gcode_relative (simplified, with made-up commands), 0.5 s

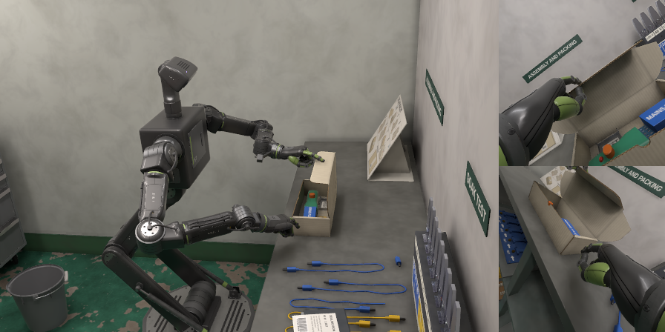R 467 -237 37, 25 25 -94, 70 62 35, 0, tips 33 78 94, 29 110 121, 5 40 64, -10 38 58, -22 37 55. L 524 67 163, 67 -14 -73, -72 12 -68, 0, tips 33 -78 95, 30 -117 117, 5 -40 64, -10 -37 59, -22 -37 55. Base. Camera 753 -1745 992, -23 89 -40, 97 22 -7

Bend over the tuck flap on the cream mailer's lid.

T1 G91 G1 X1.9 Y-0.5 Z-1.2 A0.0 B0.1 C0.0 S0.0
T2 G91 G1 X-30.2 Y16.2 Z-13.3 A1.9 B4.6 C-2.5 S0.0
T2 M100 (index) -1.3 6.0 1.4
